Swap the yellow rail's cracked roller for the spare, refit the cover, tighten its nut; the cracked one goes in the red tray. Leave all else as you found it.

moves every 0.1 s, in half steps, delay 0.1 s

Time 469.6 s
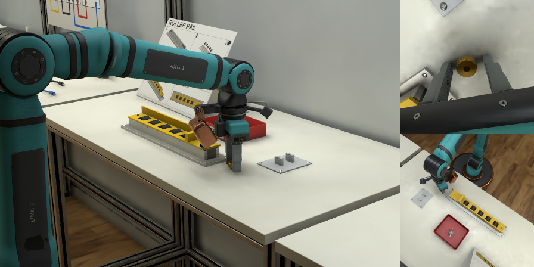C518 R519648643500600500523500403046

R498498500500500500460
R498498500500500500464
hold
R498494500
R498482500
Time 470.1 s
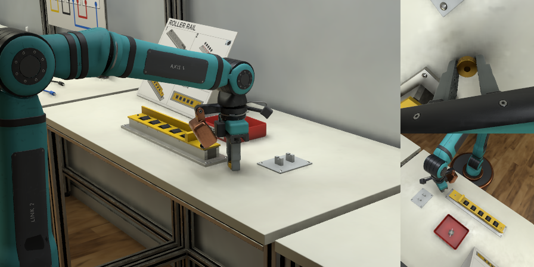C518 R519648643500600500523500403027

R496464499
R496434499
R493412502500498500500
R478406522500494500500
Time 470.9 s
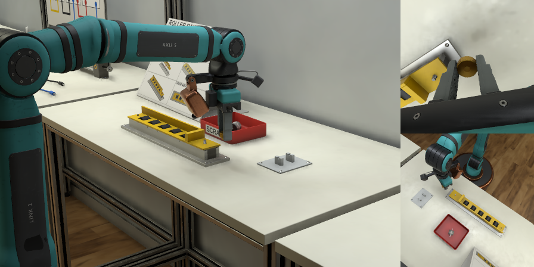C518 R514630649500600500528500404027

R429510580502478501500
R450522554502484501500
R471530529
R486526511
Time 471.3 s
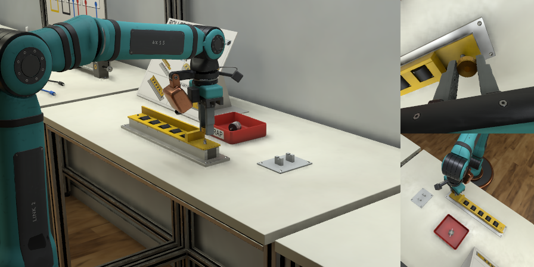C518 R503631663500600500541500409027

hold
hold
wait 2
R499504497
R499510497
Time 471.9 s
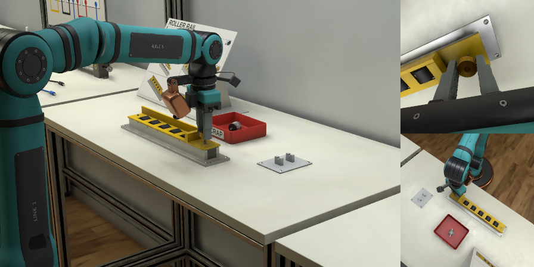C518 R502634663500600500541500409027

R499514497
R498514499500508500500
R498510499500546500500
R498504499500592500500
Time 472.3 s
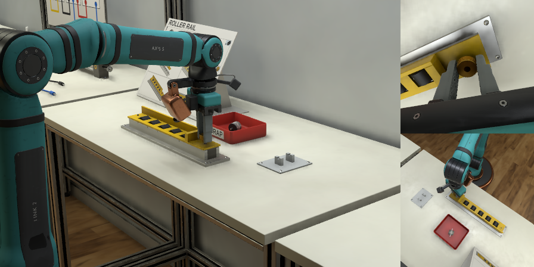C518 R502636663500600500541500409027

R498502499500626500500
R498502498500642500500
R498502498500648500500
R498502498500650500500
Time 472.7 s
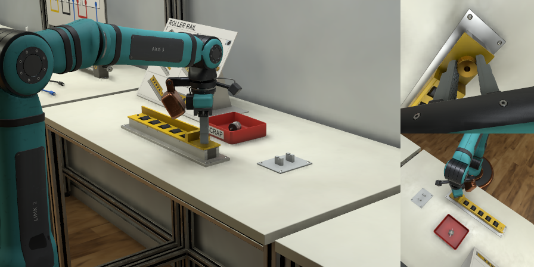C518 R502636664500600500484500401027

R499502498500650500500
R499502498500650500500
R499502499500650500500
R498502499500650500500
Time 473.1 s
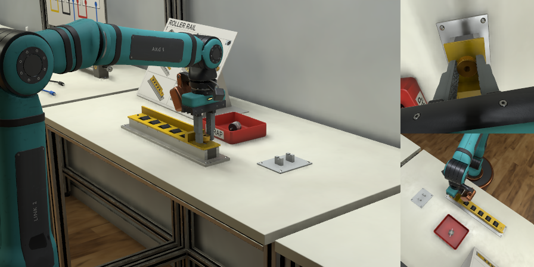C518 R502636664500600500422500437027

R499502497500650500500
R498502498500650500500
R498502498500650500500
R498502499500650500500
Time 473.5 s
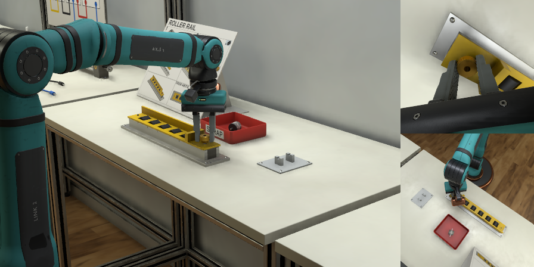C518 R502636664500600500403500526027

R499502498500650500500
R499502498500650500500
R498502499500650500500
R498502499500650500500
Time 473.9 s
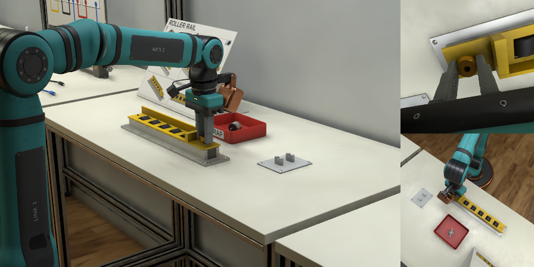C518 R502637664500600500455500589027

R499502498500650500500
R498502498500650500500
R498502498500650500500
R497502499500650500500
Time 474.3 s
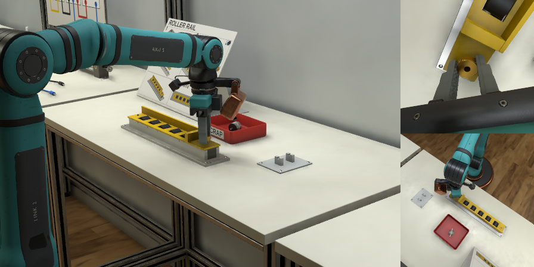C518 R502637663500600500526500597027

R499502498500648500500
R499502499500648500500
R498502499500650500500
R498502499500642500500
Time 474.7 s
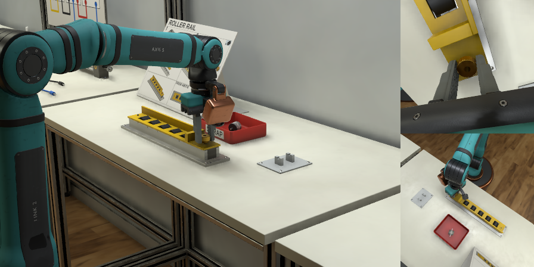C518 R502637663500600500593500536027

R498502498500604500500
R498502498500558500500
hold
hold
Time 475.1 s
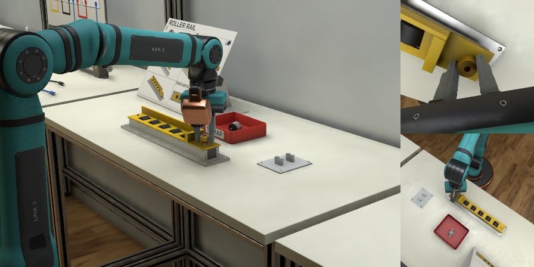C518 R502637663500600500596500474027

hold
hold
R498502499500454500514
R498502499500408500500
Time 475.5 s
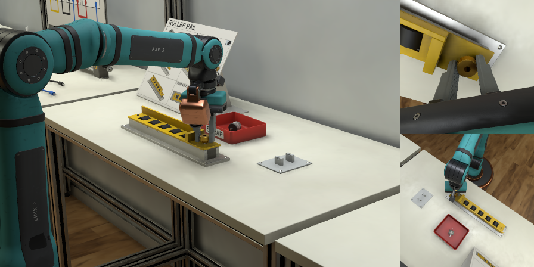C518 R502637663500600500596500471027

R498500499500370500500
R498496498500356500500
R498496498500352500500
R499496498500352500500
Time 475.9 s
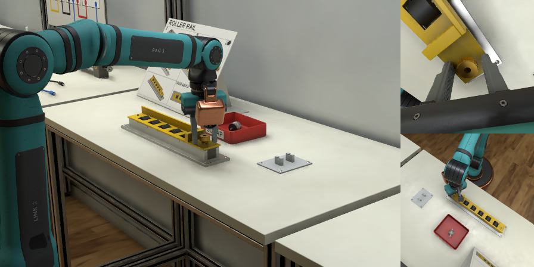C518 R502637663500600500596500529041

R498496499500352500500
R498496499500352500500
R499498498502352499500
R499498498502352499500
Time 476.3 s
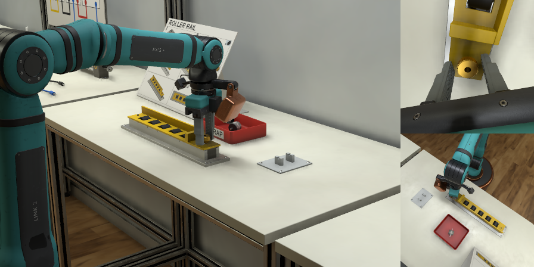C518 R502637663500600500543500590041

R498498499502352500500
R498496500500350500500
R498496500500350500500
R498496499500350500500
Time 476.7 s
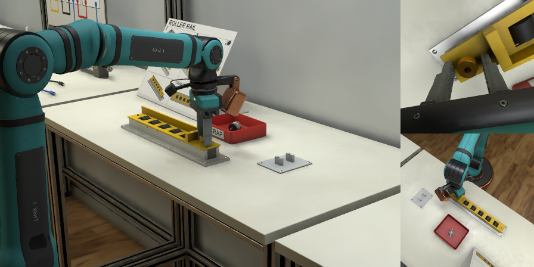C518 R502637663500600500462500592041

R498498499500352500500
R499498499500352500500
R499498498500352500500
R499498498500352500500
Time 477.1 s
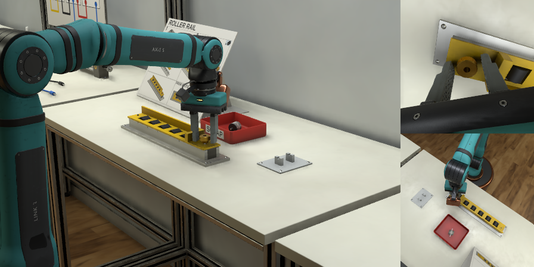C518 R502637664500600500406500533041

R500496498500352500500
R498496498500352500500
R498496499500352500500
R498498499500352500500
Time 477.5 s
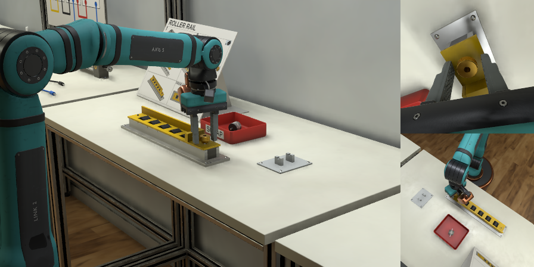C518 R502637663500600500408500462041

R498498499500350500500
R499498498500350500500
R499496498498352501500
R498496499498360500500
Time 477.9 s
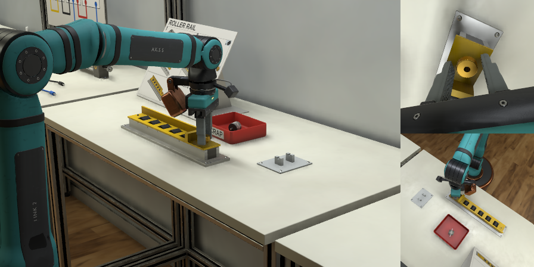C518 R502637663501600500477500403041

R498498498500398500500
R498498500500442500500
hold
hold
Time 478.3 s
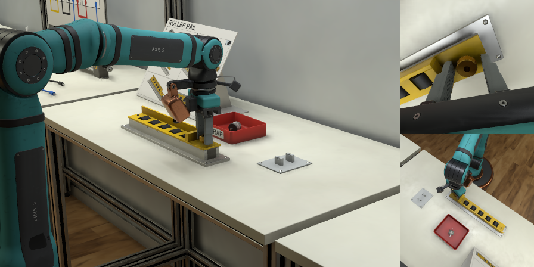C518 R502637663500600500539500408041

hold
hold
R499498497500500500460
hold
hold
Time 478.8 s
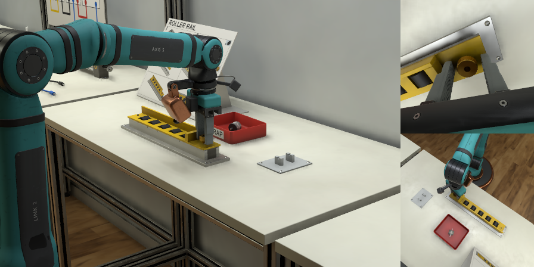C518 R502637663500600500542500409039

hold
R498498499500526500500
R498498499500570500500
R498498499500612500500
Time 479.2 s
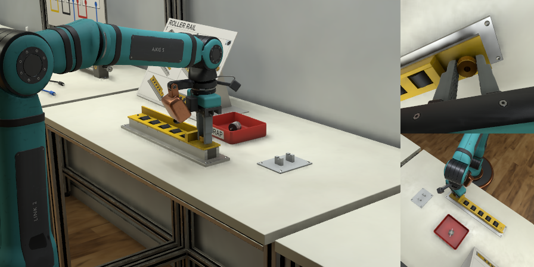C518 R502637663500600500540500408027

R499498497500636500500
R498498498500646500500
R498498498500648500500
R498498499500648500500
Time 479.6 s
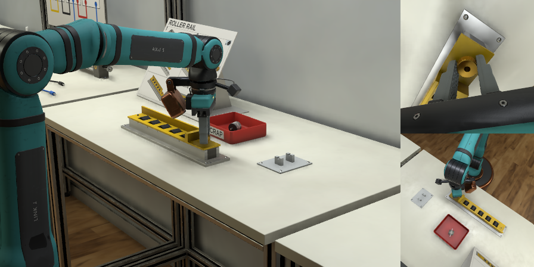C518 R502637664500600500473500404027

R499498498500648500500
R499498498500648500500
R498498499500650500500
R498498499500650500500
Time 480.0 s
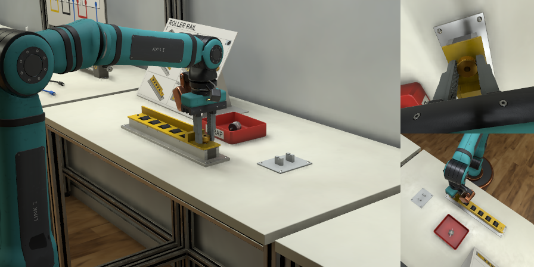C518 R502637664500600500416500446027

R499498498500648500500
R498498498500648500500
R498498498500648500500
R497498499500650500500
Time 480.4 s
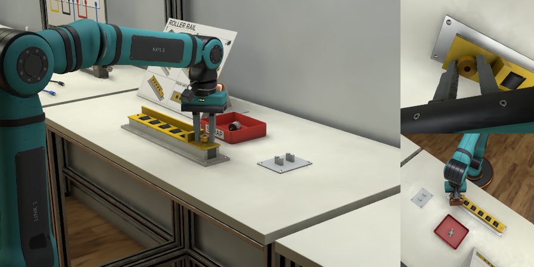C518 R502637664500600500407500536027

R499498498500650500500
R499498499500648500500
R498498499500648500500
R499498497500648500500
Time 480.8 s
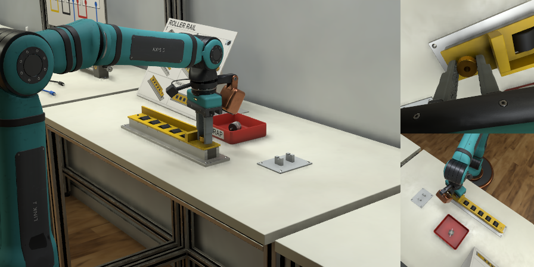C518 R502637664500600500465500594027

R498498498500648500500
R498498498500648500500
R498498499500650500500
R497498499500650500500
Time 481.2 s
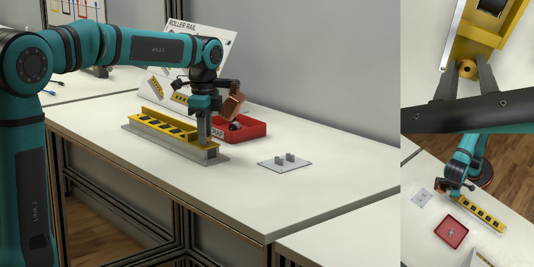C518 R502637663500600500545500589027

R499498498500650500500
R498498499500648500500
R498498499500648500500
R499498498500624500500
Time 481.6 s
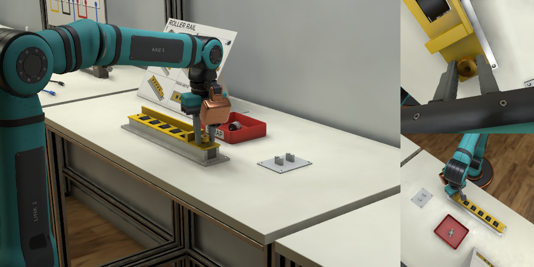C518 R502637663500600500594500535027

R498498498500580500500
hold
hold
hold
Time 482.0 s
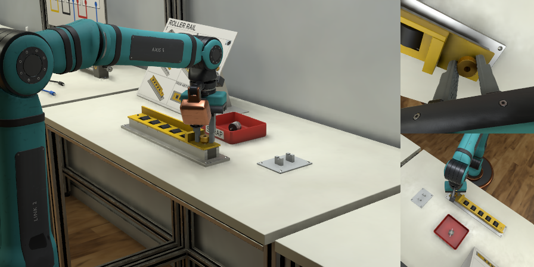C518 R502637663500600500596500471027

hold
R497498499500454500513
R497498499500406500500
R498498499500368500500
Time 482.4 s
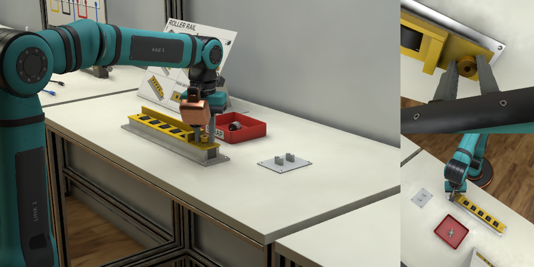C518 R502637663500600500597500474029

R498498498500356500500
R498498498500354500500
R499498498500352500500
R498496499501352498500
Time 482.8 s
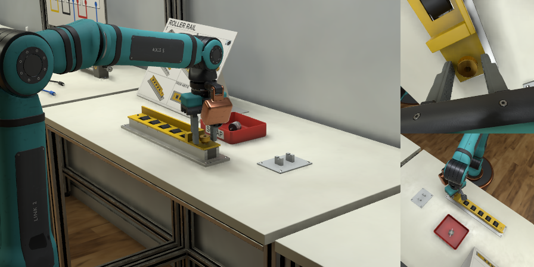C518 R502637663500600500588500548040

R498496499501350498500
R499496498502352499500
R499498498500352500500
R500498498500352500500
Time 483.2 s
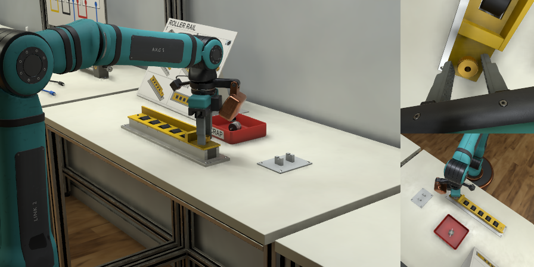C518 R502637663500600500533500594040

R498498500500350500500
R498498500500350500500
R498498499500352500500
R498498499500352500500
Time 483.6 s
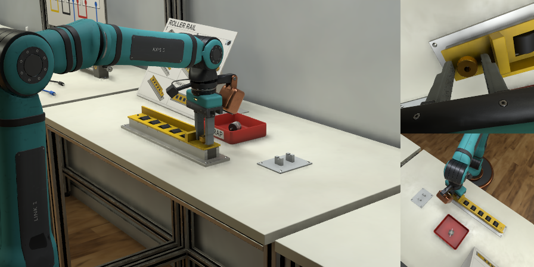C518 R502637663500600500443500582040

R499498499501352499500
R499498498502352499500
R499498498500352500500
R498498498500352500500
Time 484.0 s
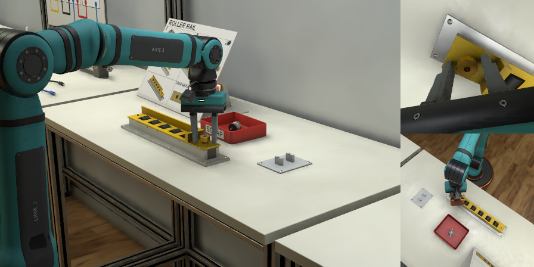C518 R502637663501600500401501513040

R498498498500352502500
R498496499499350502500
R498496499500350500500
R498498499500352500500
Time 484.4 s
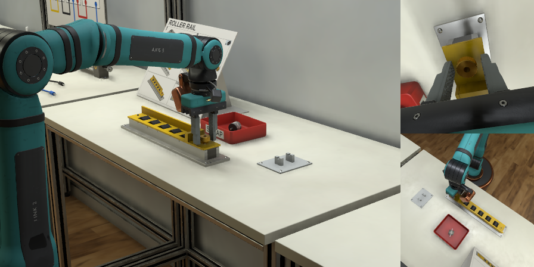C518 R502637663500600500424500435040

R499498498500352500500
R499498498500352500500
R498498499500358500500
R498498498500398500500
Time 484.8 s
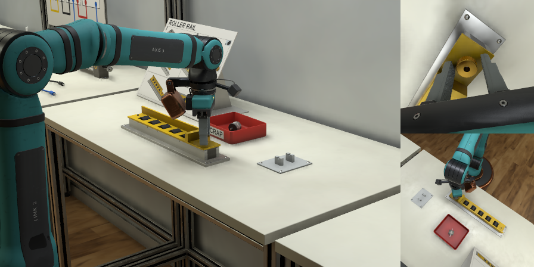C518 R502637663500600500497500400040

hold
R498498499500478500500
hold
hold
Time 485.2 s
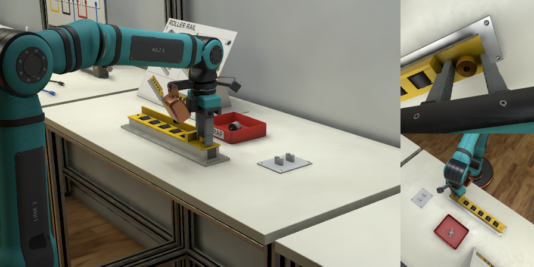C518 R502637663500600500541500409040

hold
hold
R498496499498502499460
hold
hold
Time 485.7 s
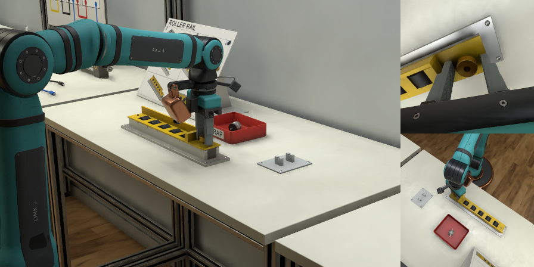C518 R502637663500600500542500409038

hold
R498498499500524500500
R498498499500568500500
R499498497500612500500
